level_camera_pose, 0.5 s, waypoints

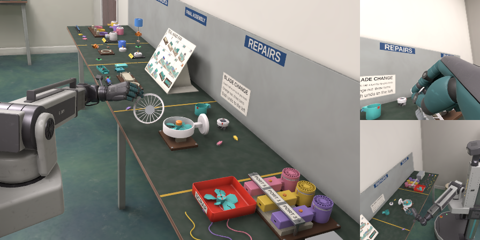R -120 582 1404, 85 40 35, 53 -66 -53, 0, tips 17 44 121, 23 53 120, 6 49 123, -8 29 64, -17 31 56. Base. Camera 712, 3 44 90, 100 -7 0
R470645601585540535553434447000t500500500i500500500m500500500r500500500l500500500 B500500500

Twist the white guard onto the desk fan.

R471640601582530548557455431000t495512494i499498500m500493497r500500498l501500501
